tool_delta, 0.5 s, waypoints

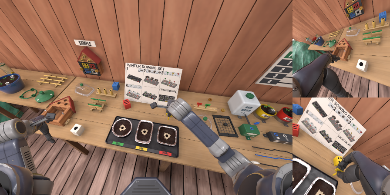R 133 557 363, 0 100 0, 20 0 98, 0, tips 15 38 124, 24 53 126, 7 53 125, -10 43 56, -22 41 51. L -479 535 250, 0 100 0, 57 0 -82, 96, tips 15 20 119, 21 -112 121, 4 -114 121, -13 -115 117, -29 -112 97. Base. Head 0 49. Camera 1548, 0 75 66, 100 0 0

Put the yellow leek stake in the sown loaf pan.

R618428511501500499499t502513495i498494497m499494497r500500500l501499501 L500500500t500500500i501496497m500500500l500499500 B500500500
